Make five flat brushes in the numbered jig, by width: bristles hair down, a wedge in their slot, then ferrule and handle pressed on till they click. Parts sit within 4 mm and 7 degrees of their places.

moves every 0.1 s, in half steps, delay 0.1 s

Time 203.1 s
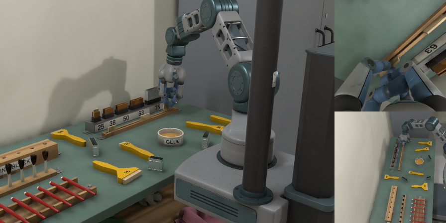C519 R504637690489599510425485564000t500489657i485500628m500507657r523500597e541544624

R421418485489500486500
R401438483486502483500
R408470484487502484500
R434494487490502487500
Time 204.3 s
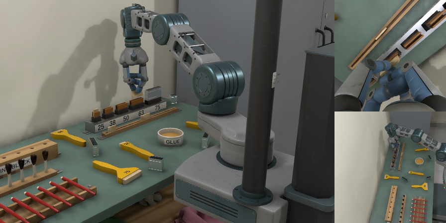C519 R473624683507600494425509566000t500489657i485500628m500507657r523500597e504558625

hold
R500500500
R500502508503500503500e532508513
R500504506507500507500e568518520
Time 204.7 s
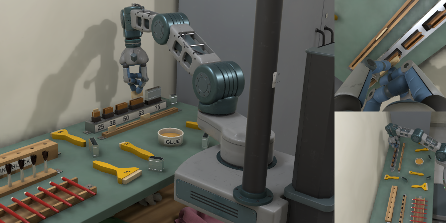C519 R474624684507600494425509566000t500489657i485500628m500507657r523500597e504558625

R508504497510502510500e581518507
R504502493511502511500e569512496
R496504493507500510500e547502496
R497508500503500506500e523502500
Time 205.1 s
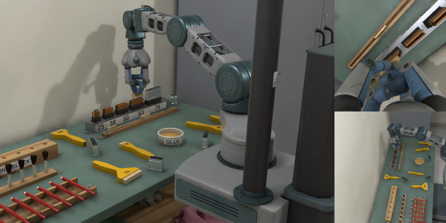C519 R474625684501600501425500567000t500489657i485500628m500507657r523500597e517560626

R500512503
R500512500
R501510499
R500510500
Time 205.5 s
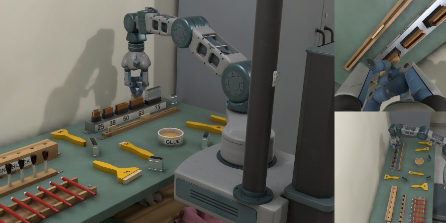C519 R474628684499600502425498567000t500489657i485500628m500507657r523500597e520561626

R500510500
R500510500
R501508501
hold
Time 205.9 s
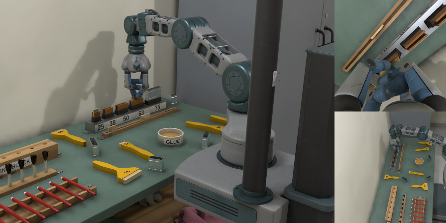C519 R474630684499600502425498567000t500489657i485500628m500507657r523500597e520561626

R500500500
hold
hold
Rt500488499m500508500
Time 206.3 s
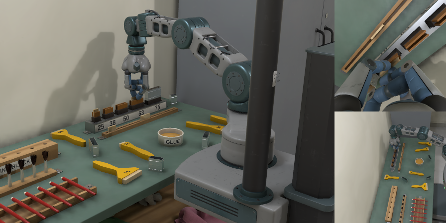C519 R474630684499600502425498567000t500489657i485500628m500507657r523500597e520561626

Rt500489498
Rt500489498
Rt500495500m500506501
Rt500500502m500502501
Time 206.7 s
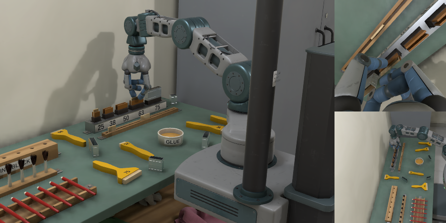C519 R474630684499600502425498567016t500478655i485500628m500514656r523500597e520561626

Rt500503502
hold
hold
hold
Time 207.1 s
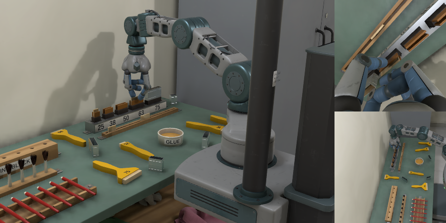C519 R474630684499600502425498567018t500479657i485500628m500516657r523500597e520561626

R500478497
R503462489503500497500
R514472460509500492500
R530498431516498485500
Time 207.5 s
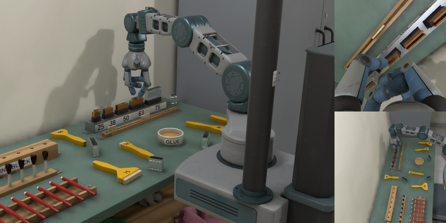C519 R474626683500600503426498567017t500480657i485500628m500516657r523500597e520559625

R540526421517498480500
R536548428516500482500
R523554452510500487500
R511544475
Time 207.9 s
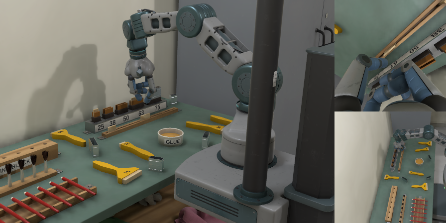C519 R481630669511598514425499566017t500480657i485500628m500516657r523500597e523549611

R504524490501500499500
R500508497
R500500500
hold
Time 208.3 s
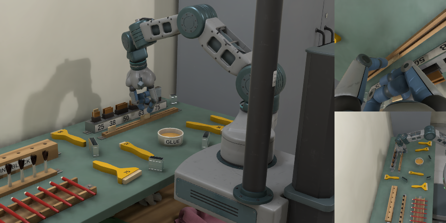C519 R483636665513598517425499566017t500480657i485500628m500516657r523500597e523550609

hold
hold
Rt500502500m500502500
hold
Rt500502500
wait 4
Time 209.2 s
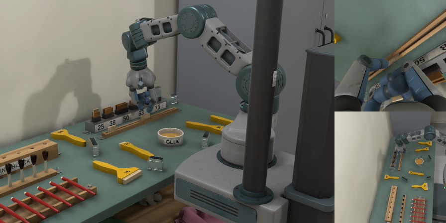C519 R483636665513598517425499566017t500482657i485500628m500517657r523500597e523550609

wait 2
R500512500
R500524500499500499500
R500530500
R500526500
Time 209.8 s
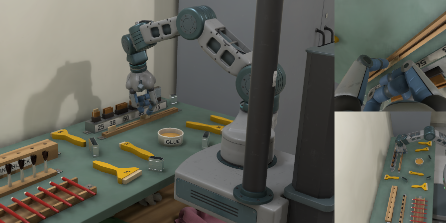C519 R483640665514598516425500566017t500482657i485500628m500517657r523500597e523551610

R501514499
hold
hold
R500500500
Rt500509500m500492499
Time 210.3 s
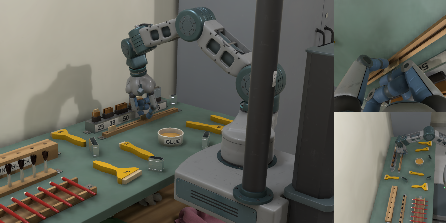C519 R483642665514598516425500566017t500482657i485500628m500517657r523500597e522552610

hold
Rt500507500m500491499
hold
Rm500494499
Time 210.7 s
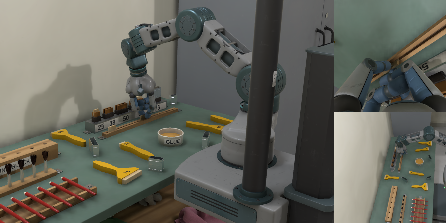C519 R483642665514598516425500566002t500490658i485500628m500510657r523500597e522552610

Rt500503499m500492497
Rm500491496
Rt500505498m500490495
Rt500507497m500490494
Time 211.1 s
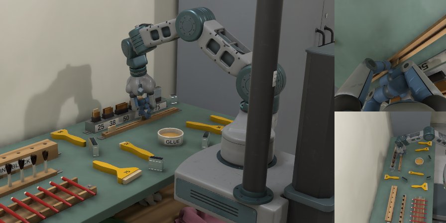C519 R483642665514598516425500566000t500489658i485500628m500508657r523500597e522552610

Rt500508496
hold
hold
R500476500
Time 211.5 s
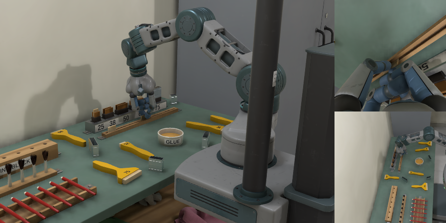C519 R483642665514598516425500566000t500490658i485500628m500508657r523500597e522552610

R494450500499500499500e497488494
R469430506499500496500
R443426508497502494500
R429442508496502496500
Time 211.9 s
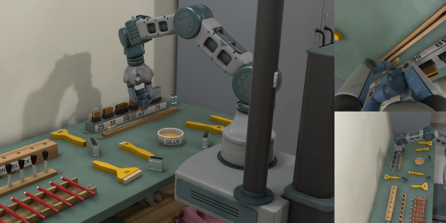C519 R479631666515598515425501566000t500490658i485500628m500508657r523500597e520550610

R431462510496502496500
R435478511497502494500
R442494507497502494500
R456506501499500496500
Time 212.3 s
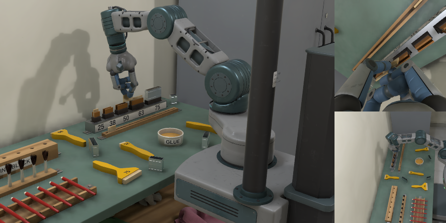C519 R465624668518598511426506567000t500490658i485500628m500508657r523500597e501551611

R479508501500500497500
hold
hold
R500498500501500499500
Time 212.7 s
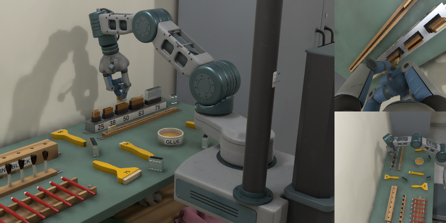C519 R461625668520598510426508567000t500490658i485500628m500508657r523500597e490554610

hold
hold
hold
R501504501
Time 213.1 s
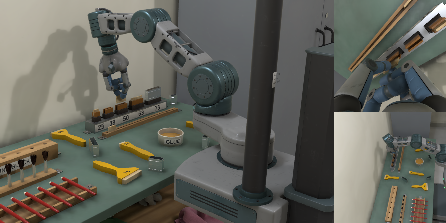C519 R461625668520597511426508567000t500490658i485500628m500508657r523500597e489553609

R499508501501500501500
R499510501
R501510501
R499510499
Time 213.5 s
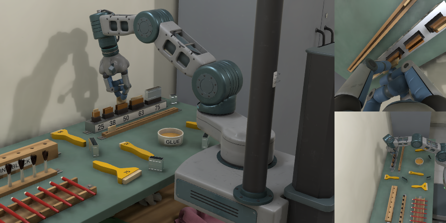C519 R461626668520597511426507567000t500490658i485500628m500508657r523500597e491554610

R499510499
R501510501
R500512500
R500512500
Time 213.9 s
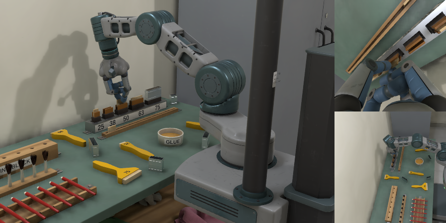C519 R461629668520597512426507567000t500490658i485500628m500508657r523500597e492555611

R500508500
R500504500
hold
hold
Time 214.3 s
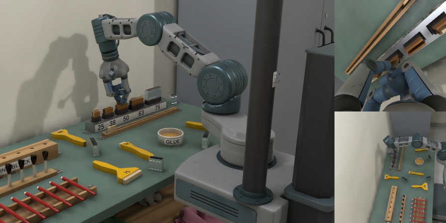C519 R461630668520597512426507567000t500490658i485500628m500508657r523500597e493556611

hold
Rt500489499m500508501
hold
Rt500489498m500508500
Rt500493500m500507500
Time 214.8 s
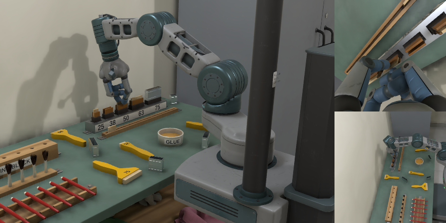C519 R461630668519597512426507567011t500483657i485500628m500512657r523500597e493556611

Rt500499501m500504500
Rt500502501m500502500
hold
Rm500499500
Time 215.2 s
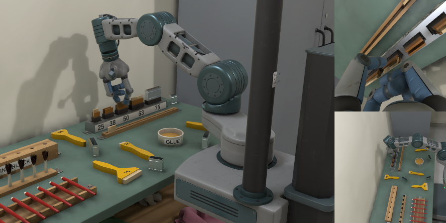C519 R461630668519597511426507567021t500478657i485500628m500519657r523500597e493556611

hold
hold
R500484497501500501500e503498497
R500470494504500504500e516488493
R500474486507498510500e548480489
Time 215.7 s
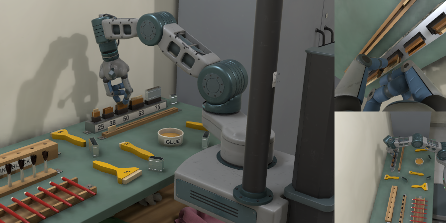C519 R460629668519597512426506567019t500480657i485500628m500518657r523500597e494556611

R500486477510498516500e575476485
R500492472511498517500e581472476
R497494458515496524500e594458464
R493500436520494534500
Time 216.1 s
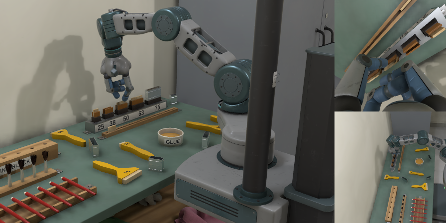C519 R460625664510598519425495566019t500480657i485500628m500518657r523500597e506551608

R493508414513494535500
R489518398497496528500
R485530402483496514500
R488536419472496500500
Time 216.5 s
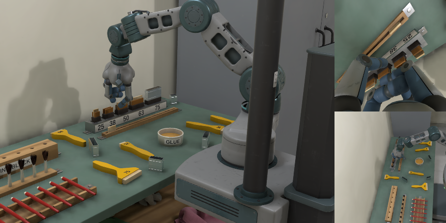C519 R458627648488595527427473562019t500480657i485500628m500518657r523500597e525543597

R490540445472498494500
R493538470480498494500
R499526487
R501512496496500499500
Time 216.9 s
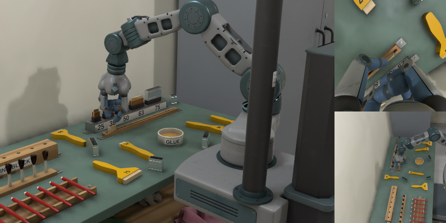C519 R456635635489599511425484565019t500480657i485500628m500518657r523500597e523544598

hold
hold
R500502500
R500512500
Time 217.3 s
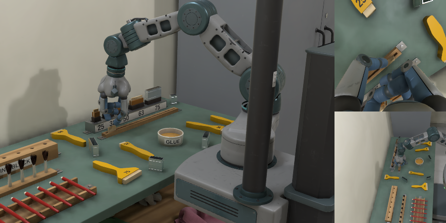C519 R456636634490599509425486565019t500480657i485500628m500518657r523500597e523545598

R499524501
R499528501
R500526500e497518503
R501514501
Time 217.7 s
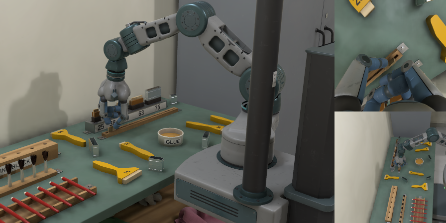C519 R455640634490599509425486565019t500480657i485500628m500518657r523500597e521547599

hold
R500500500
hold
Rt500511501m500492500
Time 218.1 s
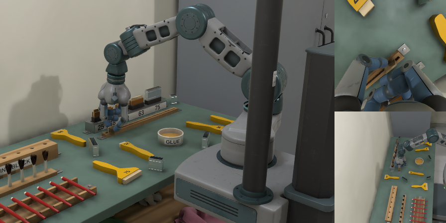C519 R456642634490599509425486565019t500480657i485500628m500518657r523500597e521548599

hold
Rt500509500m500491499
Rt500503499
Rt500502499m500494498
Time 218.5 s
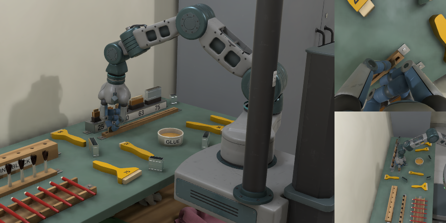C519 R456642634490599509425486565002t500489658i485500628m500510658r523500597e521548599

Rt500503498m500493497
Rt500504497m500491495
Rt500505496m500490494
Rt500506496m500490494
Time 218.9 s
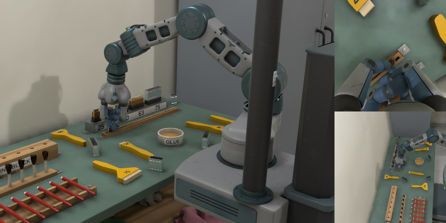C519 R456642634490599509425486565000t500489658i485500628m500508657r523500597e521548599

Rt500508496m500490494
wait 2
R499476501
R499450507
R493430530497500497500
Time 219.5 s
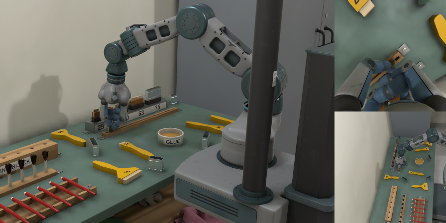C519 R456641634490599509425486565000t500489657i485500628m500508656r523500597e522548599

R486424556494500494500
R477438579492500491500
R474458588492500489500
R478484572493500490500
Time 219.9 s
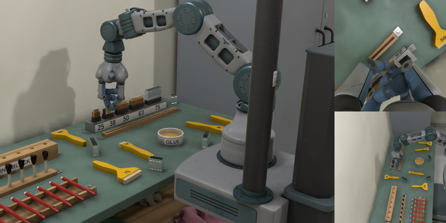C519 R453626645493600506425491565000t500489657i485500628m500508656r523500597e518547605

R486504548496500493500
R494508523
R497504508
hold
